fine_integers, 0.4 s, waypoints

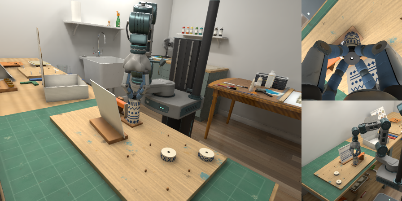R 430 141 153, 0 0 -100, 100 5 0, 24, tips 0 -21 157, 22 0 158, 0 22 158, -22 0 157. Base. Camera 889 625 374, -71 -61 -34, -68 73 10
42985,14069,15298,21655,22756,-82,2449,0,-2124,15718,2153,0,15769,0,2225,15751,-2210,0,15684,0,0,0

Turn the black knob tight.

42982,14085,15303,29620,10537,-67,979,0,-1328,15420,856,0,15170,0,1028,15152,-1212,0,15185,2,0,-3
